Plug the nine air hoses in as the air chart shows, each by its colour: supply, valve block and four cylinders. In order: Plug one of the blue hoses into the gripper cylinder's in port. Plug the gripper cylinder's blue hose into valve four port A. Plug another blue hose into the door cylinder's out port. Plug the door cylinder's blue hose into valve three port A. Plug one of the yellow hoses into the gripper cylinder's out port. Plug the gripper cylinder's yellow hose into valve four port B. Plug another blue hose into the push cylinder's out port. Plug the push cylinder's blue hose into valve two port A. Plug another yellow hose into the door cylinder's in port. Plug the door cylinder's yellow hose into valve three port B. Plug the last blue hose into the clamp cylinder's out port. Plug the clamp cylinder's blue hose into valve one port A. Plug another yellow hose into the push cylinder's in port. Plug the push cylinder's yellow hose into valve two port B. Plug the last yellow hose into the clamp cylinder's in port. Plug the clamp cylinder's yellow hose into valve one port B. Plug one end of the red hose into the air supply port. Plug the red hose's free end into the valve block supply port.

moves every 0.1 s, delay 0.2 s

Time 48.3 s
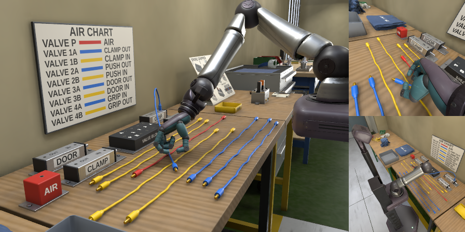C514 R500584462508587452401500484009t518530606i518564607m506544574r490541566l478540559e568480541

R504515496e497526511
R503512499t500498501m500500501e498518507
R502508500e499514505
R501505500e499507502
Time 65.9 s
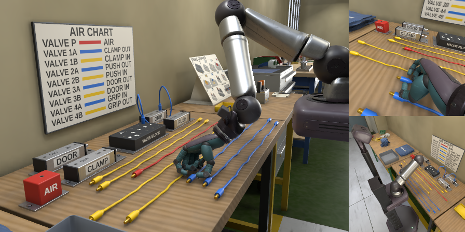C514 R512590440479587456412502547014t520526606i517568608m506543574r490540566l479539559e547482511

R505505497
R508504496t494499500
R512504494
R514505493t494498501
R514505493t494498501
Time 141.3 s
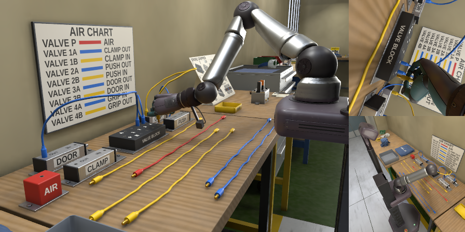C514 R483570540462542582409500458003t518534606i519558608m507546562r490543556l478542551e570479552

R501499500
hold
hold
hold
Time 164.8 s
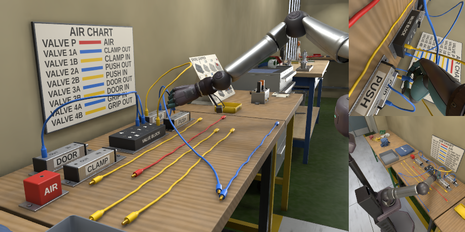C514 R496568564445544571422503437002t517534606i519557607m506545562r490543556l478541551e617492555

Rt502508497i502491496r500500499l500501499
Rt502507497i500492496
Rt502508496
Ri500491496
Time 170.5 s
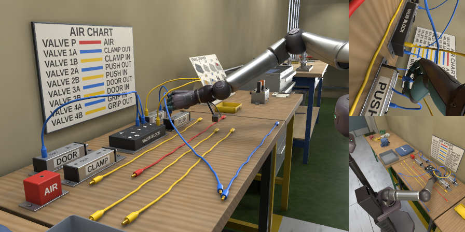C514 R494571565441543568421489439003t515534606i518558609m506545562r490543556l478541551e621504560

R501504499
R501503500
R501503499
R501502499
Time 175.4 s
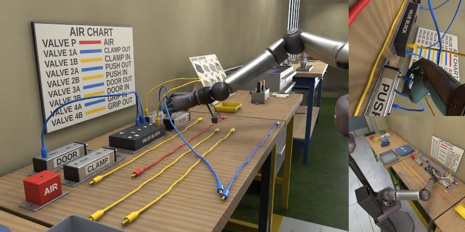C514 R494573565442545568421490439003t516534606i518558609m506545562r490543556l478542551e619503559

R501505499t503510496i502488493
R501499500t503513494i502486491
Ri503486491
R501499500
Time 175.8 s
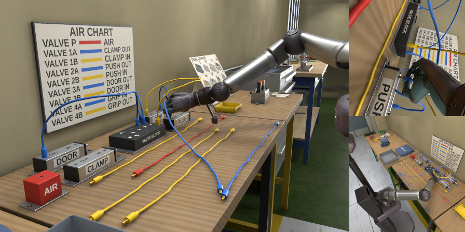C514 R494574565442544568421490439002t515534606i520558609m506545562r490543556l478542551e619504559

hold
hold
hold
Rt504509496i501489495
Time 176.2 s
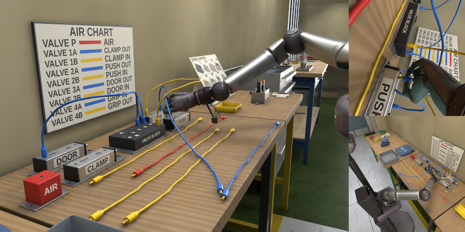C514 R494574565442545568421490439002t514534606i519557609m506545562r490543556l478542551e619503559

Ri501490495
hold
R501496499
R501494499
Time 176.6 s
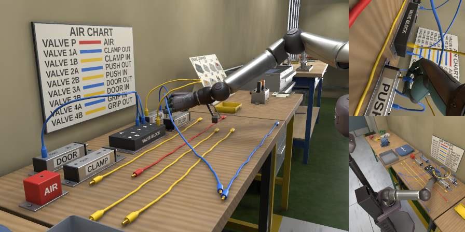C514 R494574565442545568421490439002t515534606i519558609m506545562r490543556l478542551e619503559

R501493499
R502494499
hold
R501497500
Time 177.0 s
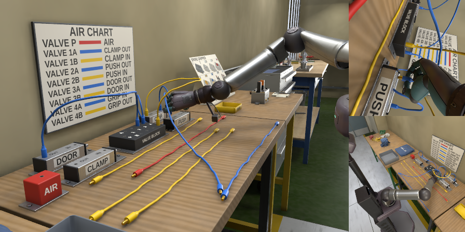C514 R494572565442545568421490439003t515534606i519558609m506545562r490543556l478542551e619502559

hold
hold
hold
hold
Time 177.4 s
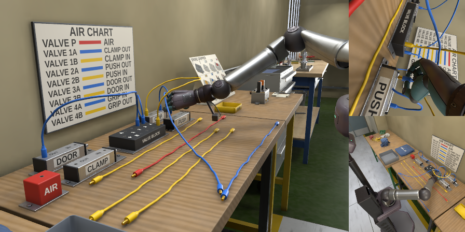C514 R494571565442545568421490439003t515534606i519558609m506545562r490543556l478542551e620501559

hold
hold
hold
hold
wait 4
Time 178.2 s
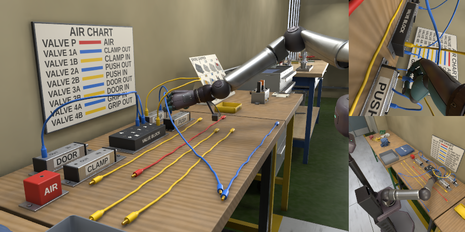C514 R494571565442545568421490439003t515534606i519558609m506545562r490543556l478542551e620501559

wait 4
R502501499499501500500
R502502498
R502503498499500500500
R501504498
R501504499
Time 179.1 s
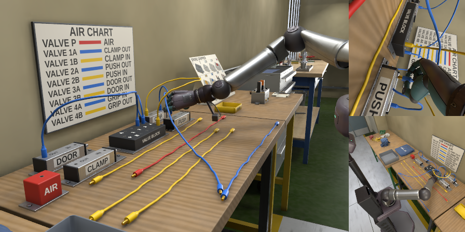C514 R494572564442545568421490440003t516534606i519558609m506545562r490543556l478542551e619501559

R501503499
R501502499
R501502500
R501502500
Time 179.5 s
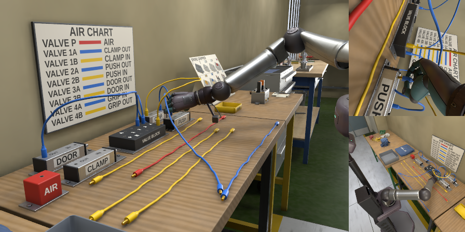C514 R494574564442545568421490439003t516534606i519558609m506545562r490543556l478542551e619503559

R501503500
R501504499
R501505500
R500506500t504510495i502488493
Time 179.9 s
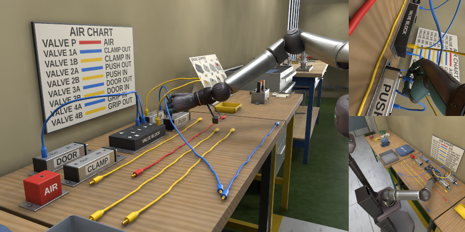C514 R494574564442545568421490440003t515534606i519558609m506545562r490543556l478542551e619503559

R501499500t504512494i502487492
R501498499t504513494i502486491
hold
hold
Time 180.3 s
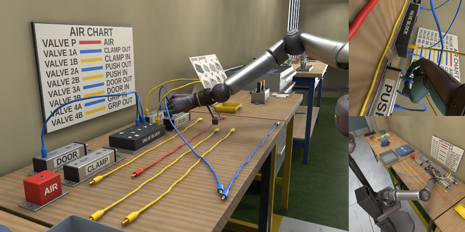C514 R494575564442546568421490439002t516534606i521558609m506545562r490543556l478542551e619504559

hold
hold
Rt503514493i503485491
Rt504516492i504484490
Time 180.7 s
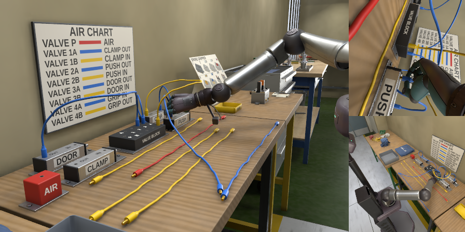C514 R494575564442546568421490439002t516534606i518557609m506545562r490543556l478542551e619504560

Rt504518490i504482488
hold
hold
hold
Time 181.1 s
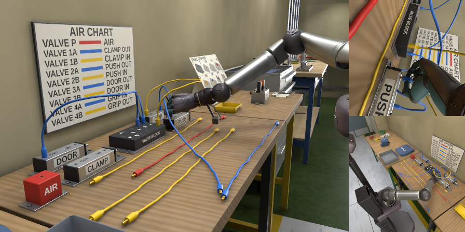C514 R494575564442545568421490439002t516534606i518557609m506545562r490543556l478542551e619504560

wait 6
R501501500500500501500t505521488i505480486
R502503501t505526482i506475480
R503506501t506527481i506474479
R503509501t506526483i506476481
R503511501i506475481
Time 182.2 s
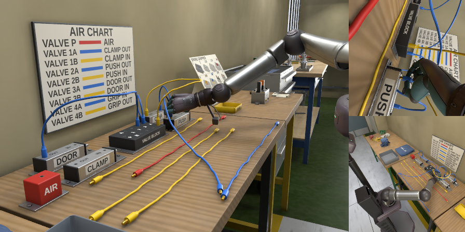C514 R494575565442545568421489439002t515534606i518557609m506545562r490543556l478542551e620505560

R504513502t506526481i506474479
R504514502t507526482
R504516502
R504516501
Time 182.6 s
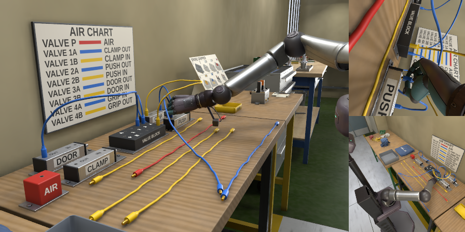C514 R495576565441544568421489439001t514535605i518558608m506545562r490543556l478542551e620507560

R503512501
R502508500
R501504499
R500500498
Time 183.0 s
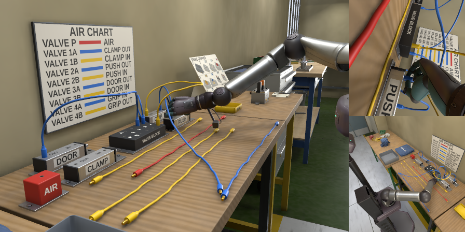C514 R495578565441544568421488440000t513537605i518559608m506545562r490543556l478542551e620508561

R500498498
hold
hold
hold
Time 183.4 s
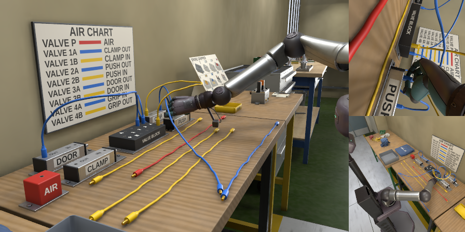C514 R495577565442545568421489440001t515536605i518558608m506545562r490543556l478542551e620507560

R501497499t506522486i505476484m500500499r500501499l500500499
R501496499t505518489i504479487m500501498r500501498l500501498
R501495499t504514493i503483491
R501496499t504515491i503483489l501500500
Rt504519489i504480487m500499501r500500501
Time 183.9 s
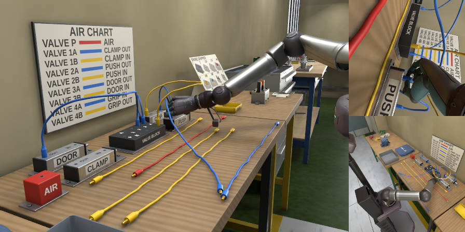C514 R495577565442545568421489439001t515535606i519558608m506546561r490544555l478542550e620506560

Rt504521486i504478484l500499501
Rt505524484i505476482m500499502l500499501
Rt506526482i506475480
Rt506527481i506474479
hold
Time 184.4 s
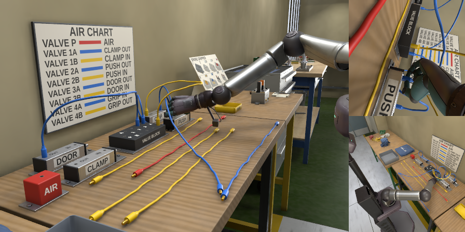C514 R494577565442545568421489439002t516535606i519557609m506545562r490544555l478542550e620506560

R501499499r500499500
hold
hold
hold
R501499499500500500500
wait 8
Rt506525483i506476481m500500501r500500501l500500501
Rt504515492i503487490m500499504r500499502l501499503
Rt502500499i500503497m500500506r500498505l501498507
Rt502492501i499510499m500498508r500498508l501498508
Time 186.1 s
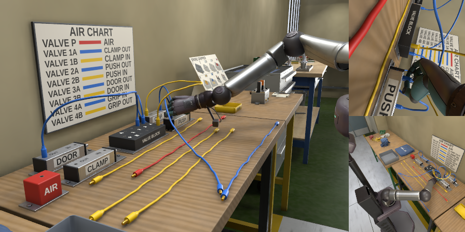C514 R495577565442545568421489439001t515535606i518557609m506545563r490543556l478542550e619506560

Rt502490501i499510499m500500503
Rt501491501i499508500m500500502r500499504l500500505
Rt500497500i500502501m500500504r500500502
Rt500501500
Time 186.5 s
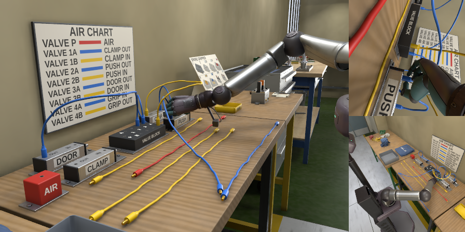C514 R495577565442545568421489439011t517528607i517566607m506543570r490540564l479539558e619506560

Ri500499500r500500501
hold
R503496496
R510491489l501500500
